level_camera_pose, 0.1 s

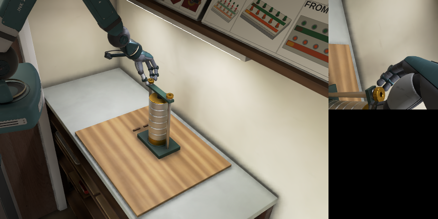R -34 637 1113, 30 93 -21, 49 3 87, 32, tips 15 23 125, 24 71 125, 6 70 125. Base. Camera 928, 2 57 82, 100 -3 0
R492659528530593479549503587032t500500500i500500500m500500500 B500500500

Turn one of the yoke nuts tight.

R492659528530593479549503587031t500503500i500498500m500498500
